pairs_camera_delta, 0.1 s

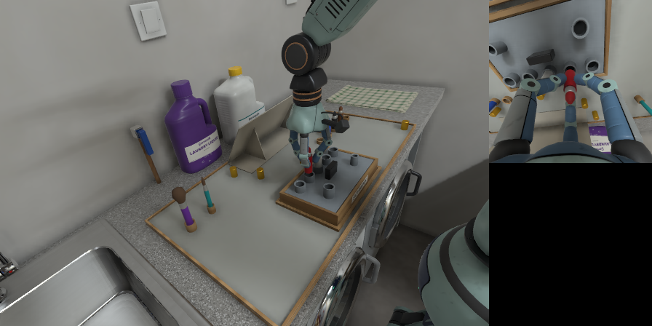R 159 -10 632, 15 83 54, -98 20 -3, 15, tips 0 -16 146, 12 8 147, -14 8 146. Base. Camera 475, -15 -82 -55

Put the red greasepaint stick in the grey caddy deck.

position x=+0 y=+0 z=+0 grip=-15 thumb thumb_x=+0 thumb_y=+9 thumb_z=-4 index index_x=-12 index_y=-8 index_z=-7 middle middle_x=+11 middle_y=-5 middle_z=-5 | base forward=+0 left=+0 turn_left=+0.0
